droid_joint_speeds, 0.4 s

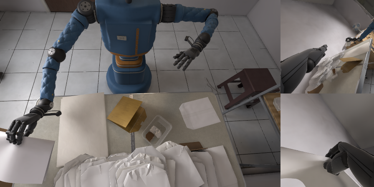R joints 81 39 -79 36 -90 -48 172, 847 -500 920, 98 -17 -11, 10 -2 99, 0, tips 18 43 121, 24 57 124, 6 59 124, -13 55 121. L joints 135 102 -116 135 -70 22 158, 487 280 951, 48 -43 -77, -56 52 -64, 27, tips 57 -103 74, 33 -140 100, 6 -153 101, -22 -144 97. Torso joints 187. Camera 952 -17 1587, -43 9 -90, 7 100 6

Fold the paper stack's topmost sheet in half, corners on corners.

[0.00, 0.00, 0.00, 0.00, 0.00, 0.00, 0.00, 1.00, 0.000, 0.000, 0.000, 0.000, 0.000, 0.000, 0.000, 0.000, 0.000, 0.000, 0.000, 0.000, 0.00, 0.00, 0.00, 0.00, 0.00, 0.00, 0.00, 0.71, 0.000, 0.000, 0.000, 0.000, 0.000, 0.000, 0.000, 0.000, 0.000, 0.000, 0.000, 0.000, 0.000]
